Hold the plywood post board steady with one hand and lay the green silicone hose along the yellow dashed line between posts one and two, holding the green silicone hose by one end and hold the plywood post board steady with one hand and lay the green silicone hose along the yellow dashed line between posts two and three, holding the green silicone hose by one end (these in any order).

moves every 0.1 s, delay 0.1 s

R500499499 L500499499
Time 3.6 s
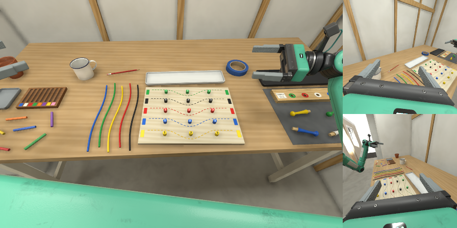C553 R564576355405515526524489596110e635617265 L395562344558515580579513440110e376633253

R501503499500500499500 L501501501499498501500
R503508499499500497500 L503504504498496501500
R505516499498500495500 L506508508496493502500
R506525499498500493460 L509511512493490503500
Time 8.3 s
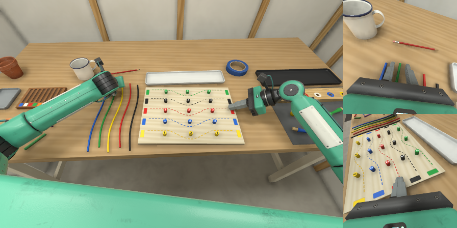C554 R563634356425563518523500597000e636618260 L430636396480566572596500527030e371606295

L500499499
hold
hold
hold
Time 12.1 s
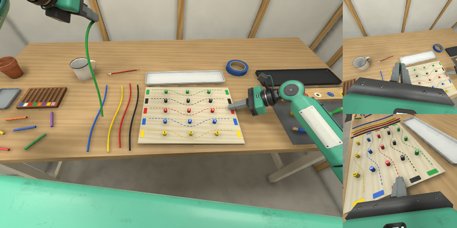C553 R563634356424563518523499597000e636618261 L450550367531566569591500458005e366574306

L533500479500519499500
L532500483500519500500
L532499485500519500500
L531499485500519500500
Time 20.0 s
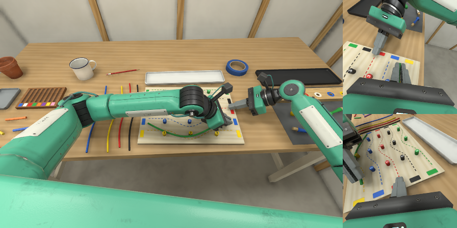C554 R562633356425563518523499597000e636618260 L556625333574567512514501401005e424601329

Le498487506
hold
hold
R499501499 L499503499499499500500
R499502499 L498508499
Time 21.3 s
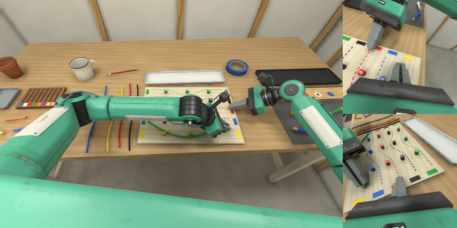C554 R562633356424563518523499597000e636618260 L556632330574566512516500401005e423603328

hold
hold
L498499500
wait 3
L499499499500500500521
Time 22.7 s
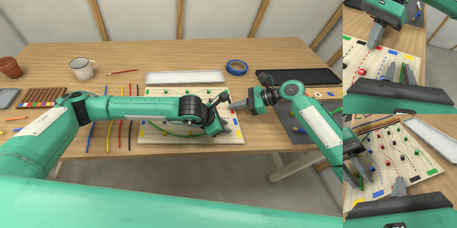C554 R562633356424563518523499597000e636618260 L556632330574566512516500401026e423603328

R499499499 L496482499
R500494499 L493472499
R502483499499501500500 L488465498
R505471498 L481463496
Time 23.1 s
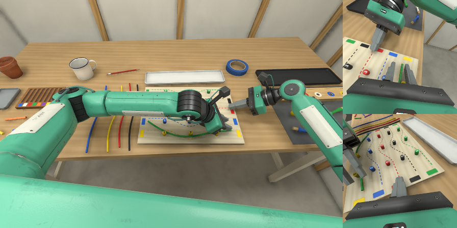C554 R563632356425563518523500597000e637617261 L553623330574566512516500401026e420597330

R510465496 L477464495
R516462494 L476468495e480479503
R521464493 L479475496
R522468494 L485483497
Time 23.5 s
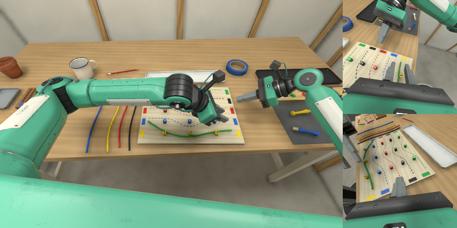C554 R569616354425563519524500597000e642610261 L544608328574566512516500401026e412588332

R519475495 L491490498
R514482496
R507489497
R502495498
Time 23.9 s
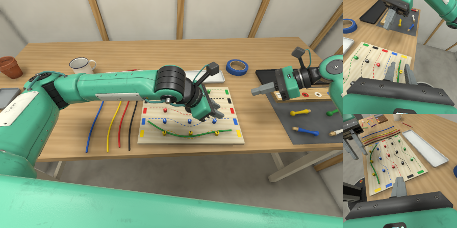C554 R577607352425563519524500597000e645606260 L541605328574566512516500401026e410587332

hold
hold
L499499499
hold
hold
R498500499
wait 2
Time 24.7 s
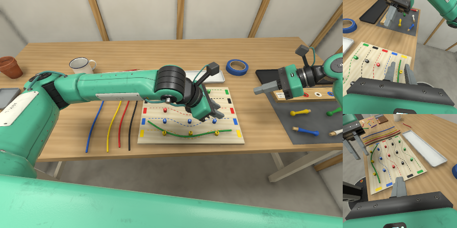C554 R577607352425563518524500597000e645606260 L541605328574566512516500401026e410587332

hold
hold
hold
hold
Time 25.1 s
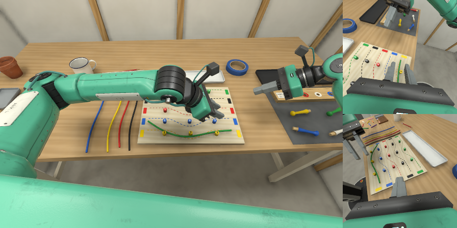C554 R577607352425563518524500597000e645606260 L541605328574566512516500401026e410587332

hold
hold
hold
hold
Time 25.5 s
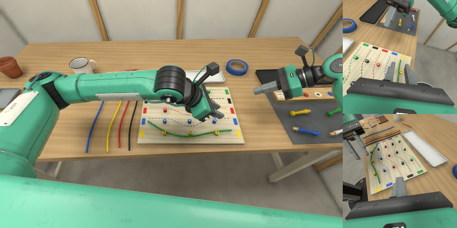C554 R577607352425563518524500597000e645606260 L541605328574566512516500401026e410587332

done
